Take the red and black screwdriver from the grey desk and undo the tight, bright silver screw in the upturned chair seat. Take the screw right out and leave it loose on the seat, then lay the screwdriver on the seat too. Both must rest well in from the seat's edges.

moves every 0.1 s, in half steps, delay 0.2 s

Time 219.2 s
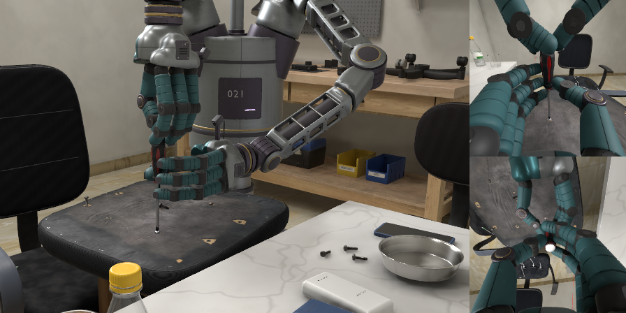C514 R460563560499600496563497423015t500484727i537498728m500527735r463520733e429419653 L459587557429498430430500571016t500525730i537476735m500481735r463490735e598535675

L488536516504498496500e493516507
Le493510504
L489536515504502496500
hold
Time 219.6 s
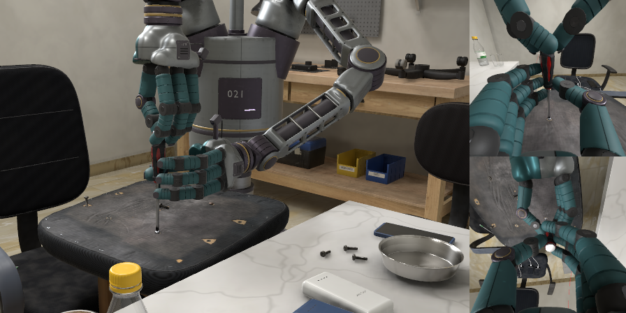C514 R460563560499600495567497426015t500484727i537498728m500527735r463521733e428419654 L459587557431498427427500569016t500525730i537476735m500480735r463490735e598536676

hold
R496564514511474498500 L486534515504498496500e491512502
R496564514511468498500 L483536517504494496500e487518504
R496564514511470498500 L483536517504496496500e488516505
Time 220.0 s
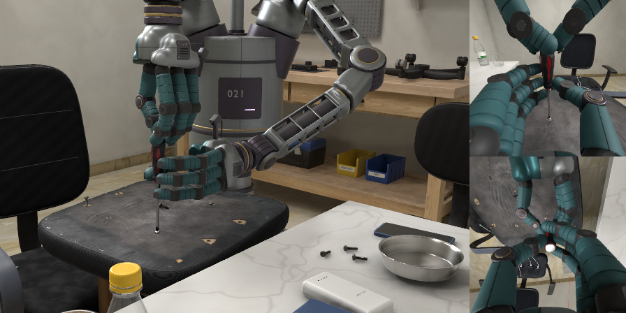C514 R459563560499600495568497427015t500484726i537498728m500527735r463521733e428419654 L459587557433498426426500567016t500524730i537476735m500480735r463490735e598537676

Le490512504
hold
R498564513
L485534516504502496500
R499564511513478496500 L483534517e492502497
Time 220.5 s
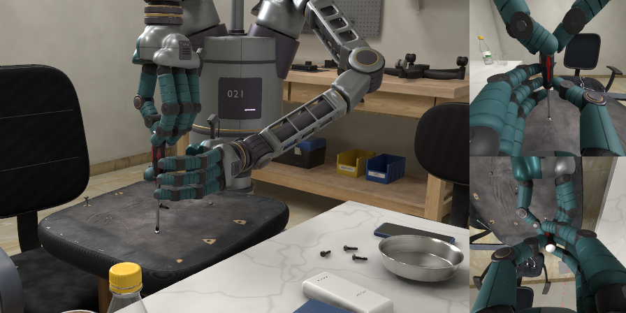C514 R459563561499600495572497430015t500484726i537498728m500527735r463521733e427419654 L459588557435498424424500565016t500524730i537475735m500480735r463490735e597538677

R498564510513476496500 L482536519504500496500e488498492
R498564510511474498500 L480536520504498496500e486498491
R497564511511472498500 L480536520504498496500e485500492
R499564511511472498500
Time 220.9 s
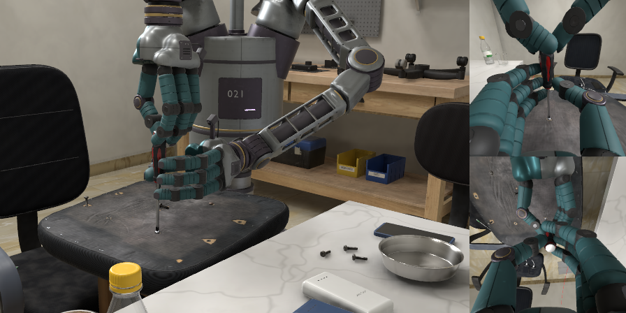C514 R459563560499600495573497432015t500484726i537498728m500527735r463521733e427419654 L459588557437498423423500563016t500523729i537475735m500479735r463489735e596537675

L483534517504502496500
hold
hold
R497558511513498496500 L485528516504510496500e498488489
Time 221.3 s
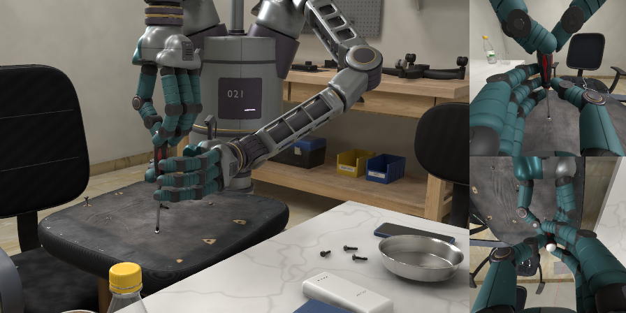C514 R460563560499600494577497436017t500484726i537498728m500529735r463519732e427419654 L458588558438498421421500562015t500521728i537473735m500478736r463489736e595536674

R496554514513508496500 L486526515504518496500e501466477
R498550513511512498500 L489524515504522496500e499456472
R499548514511514498500 L491522514503520495500e496454471
R499544514511516498500 L491520511503520495500
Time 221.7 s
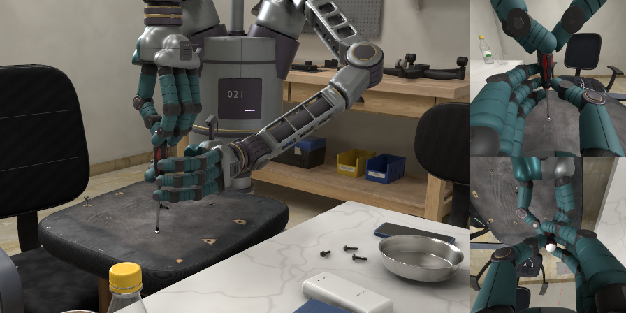C514 R460563561499600495570497428017t500483727i537498728m500529735r463519732e427418654 L458588558432498427427500568014t500520728i537474735m500478736r463489736e596530671

R498540515511516498500 L491518511504518496500
R499540514511508498500 L492518509504512496500
L492518509
hold
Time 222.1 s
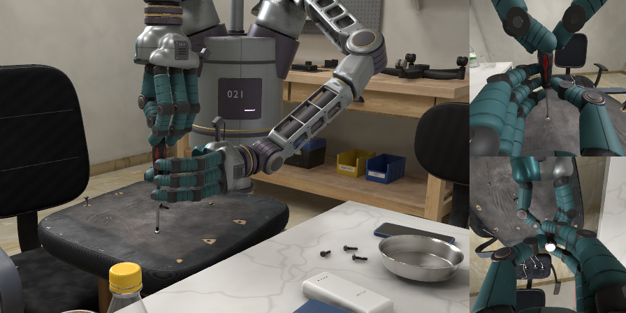C514 R459563561499600495558497419017t500483727i537498728m500528735r463519732e429417655 L458588558424498435435501576014t500520728i537475735m500478736r463488736e595522666

hold
R501538510510502496500 L494516508504506496500
R501534507510510496500 L494514505504510496500
R501530507509514498500 L496514504503512497500
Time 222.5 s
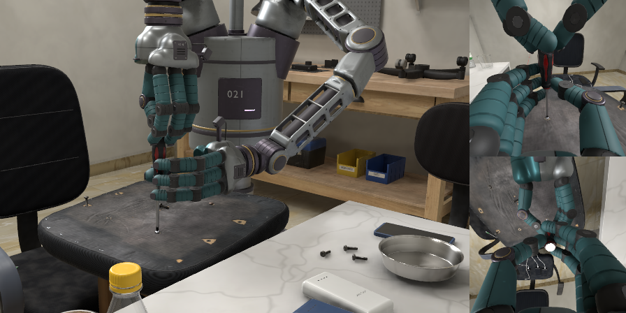C514 R460563562499600496556497418017t500482728i537498728m500528735r463519732e429417654 L458588559423499437437501577014t500520728i537475735m500478736r463488736e595521665

R502526509509514498500 L497512503504512499500
R502522509509514498500 L497510503503514497500
R501518507507514496500 L496508501503512497500
R501518507506510497500 L496508501503506497500
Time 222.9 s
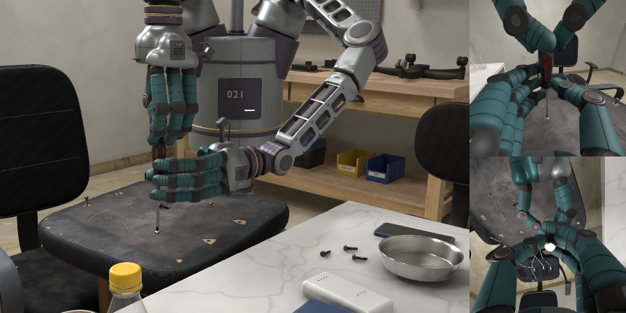C514 R460563561499600497546498411018t500482728i537498728m500528735r463519732e430417654 L458588558417499445445501583014t500520728i537476735m500478736r463488736e592515662

hold
R502520509
L497508503
L497508503503500497500t500484494i500514495m500518494r500517492
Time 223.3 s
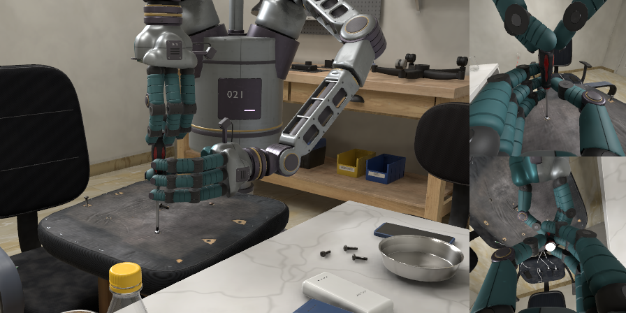C514 R460563561499600498542498409018t500482728i537498728m500528735r463519732e431417654 L458588558415499447447501585014t500520728i537476735m500478736r463488736e591513660

L497504503t500489496i500512496m500516495r500514494
L497500503t500494498i500509497m500513496r500512495
Lt500498500i500506498m500510497r500509496
L497498503501500499500t500500501i500505498m500509497r500508496
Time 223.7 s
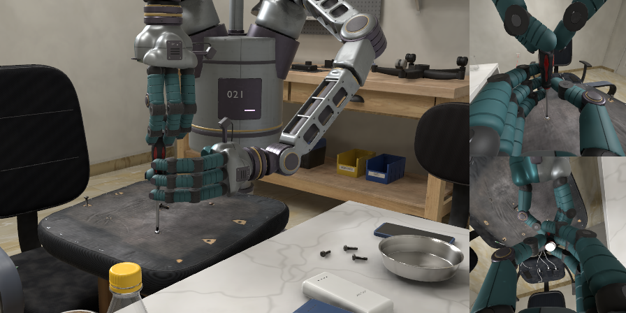C514 R460563561499600498542498409018t500482728i537498728m500528735r463519732e431416654 L458588558415500447447501585014t500521728i537476735m500478736r463488736e591513660

L500498503500508500500t500501501i500504499m500507498r500507497
L503496503500516500500t500501501i500502500m500506498r500505498
L504492502500520500500t500501501
R498520507 L506492500499520501500i500501500
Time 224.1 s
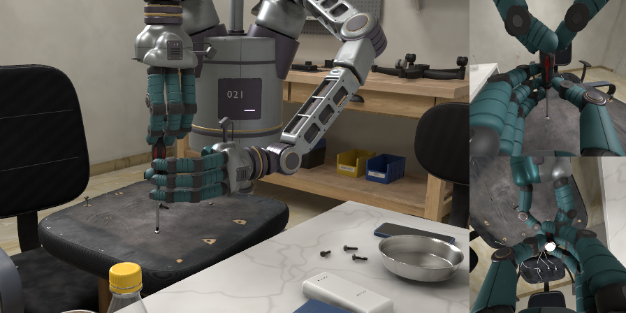C514 R460563561499600498542498409018t500482728i537498728m500528735r463519732e431416654 L458588558413499451451501587016t500524730i537477734m500480736r463489736e588511658

L507490502499520501500m500505499
L508492503499520501500m500504499r500504498
L510492502497520500500t500500499
L508492503497518500500t500500499m500503499
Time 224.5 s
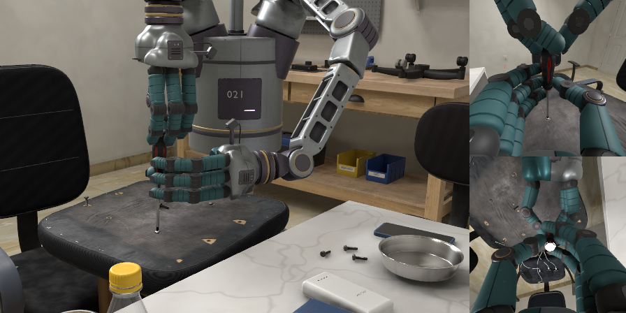C514 R460563561499600498542498409018t500482728i537498728m500528735r463519732e431416654 L459587558407498464464501593017t500526731i537476735m500480736r463489736e580509655

L505494503500512500500
L504496504t500499500
Lt500499500r500505498
hold
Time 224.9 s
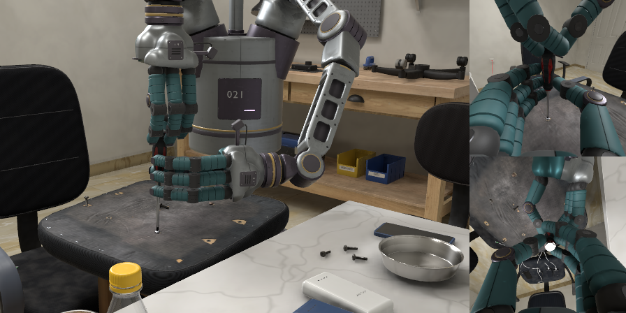C514 R460563561499600498542498409018t500482728i537498728m500528735r463519732e431416654 L460586558403497476476502597019t500527730i537475735m500480736r463488736e573511655

Lt500497499i500503499m500504498r500506498
Lt500488496i500506498m500507497r500509496
Lt500479491i500511496m500513495r500514494
Lt500474489i500514495m500516494r500517493
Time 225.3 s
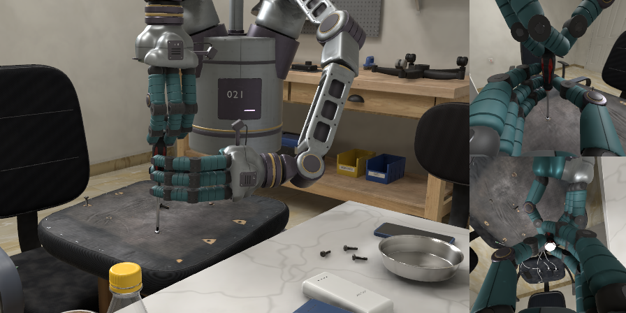C514 R460563562499600498542498409018t500482728i537498728m500528735r463519732e431416654 L460586558403497475475502597018t500526730i537476735m500480736r463487736e574511655

Lt500476489
L504500504t500476489i500514495m500516494r500518492
L504502504
L504504504
hold
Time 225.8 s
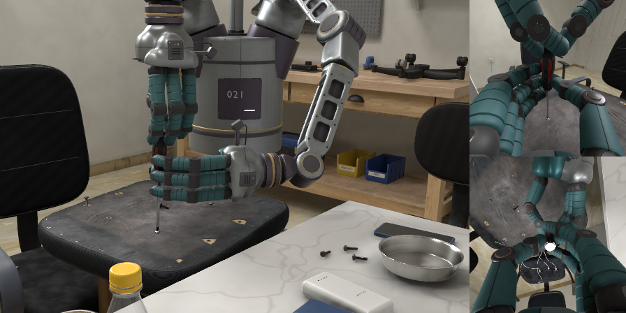C514 R460563561499600498542498409018t500482728i537498728m500528735r463519732e431416654 L460586558403497475475502597015t500523730i537476735m500480736r463488736e574511655

hold
R498506504t500510496m500490497r500493499
R500496503t500500501m500499500r500499500 L504506504
R501496501t500499500i500501500m500501500r500501500
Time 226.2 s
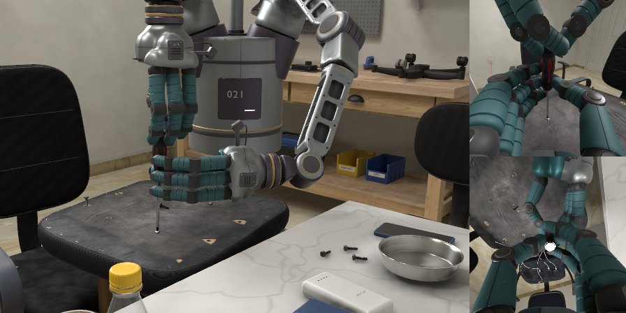C514 R460563562499600498542498409018t500481729i537498728m500528736r463519732e431416654 L460586558403497475475502597015t500523730i537476735m500480736r463488736e573511655

R501496501503494497500t500499499i500502500m500502499r500502499
R498498504501468499500t500498499i500503500m500502499r500502500 L503506503500500497500
R496496504500442500500t500498499i500504500m500501499r500503500 L501506501502500496500
R493494504500428500500t500489501i500517503m500506499r500512501e471526494 L499506501t500475489r500517493
